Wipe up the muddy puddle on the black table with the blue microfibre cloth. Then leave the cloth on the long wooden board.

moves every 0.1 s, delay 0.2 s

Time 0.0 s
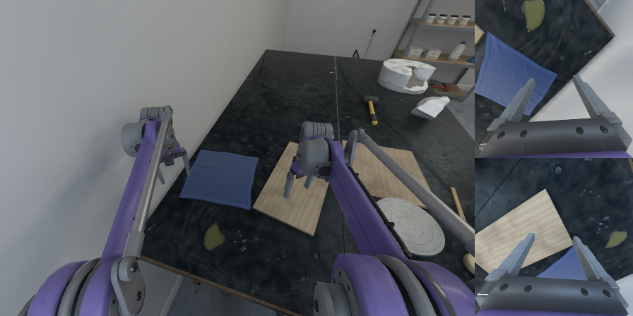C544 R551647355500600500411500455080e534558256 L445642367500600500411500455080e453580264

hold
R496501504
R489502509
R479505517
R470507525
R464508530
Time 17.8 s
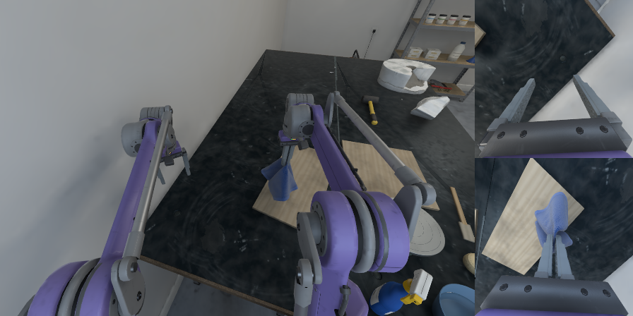C544 R545641383500600500400500492005e536564280 L445642367500600500411500455080e453580264

hold
hold
hold
hold
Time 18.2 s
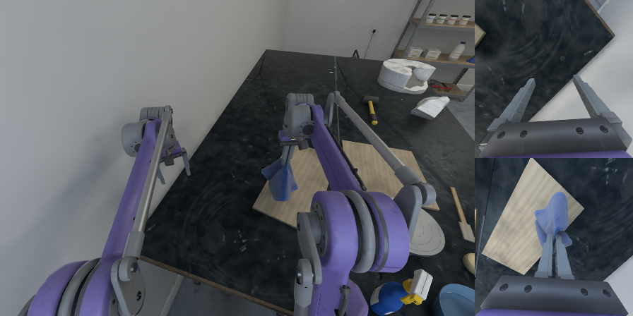C544 R545641383500600500400500492005e536564280 L445642367500600500411500455080e453580264

R508500505500502500500
R517500510500505500500
R529500516500507500500
R537501521500509500500
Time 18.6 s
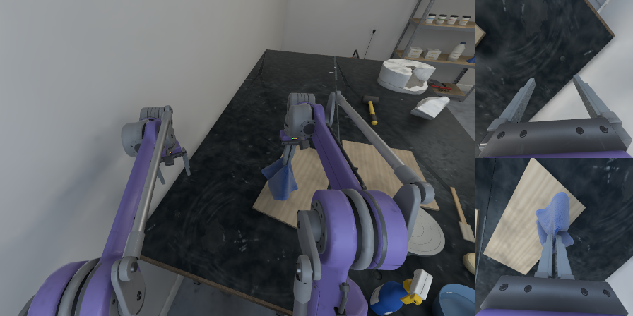C544 R548641385500600500400500494005e537564281 L445642367500600500411500455080e453580264

R542504523500510500500
R542509523500510500500
R538519521501509499500
R532529518501508499500
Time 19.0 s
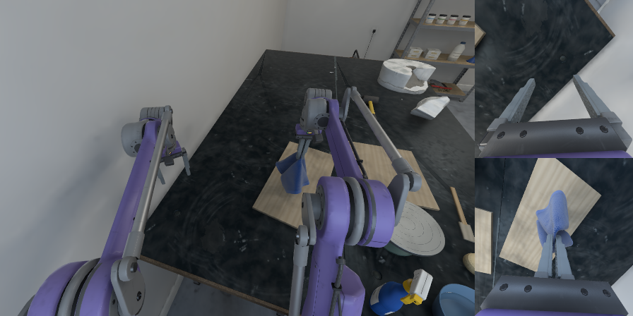C544 R564642393500600500400500507005e542569290 L445642367500600500411500455080e453580264

R520538512500505500500
R510543506500503500500
R503545501
R500543500
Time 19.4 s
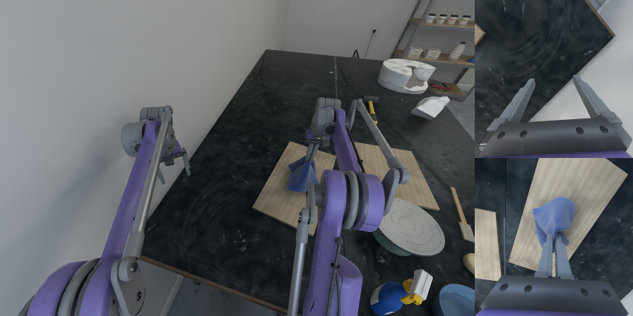C544 R575656400500600500401500516005e547576300 L445642367500600500411500455080e453579264

R499541500
R500537500
R500530500
R500521500
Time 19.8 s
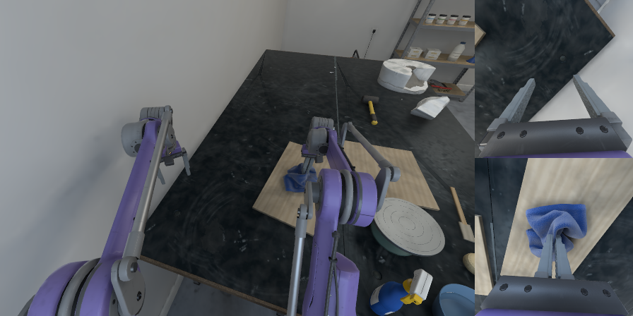C544 R576672400500600500401500517005e548580304 L445642367500600500411500455080e453580264

R500511500
hold
hold
hold
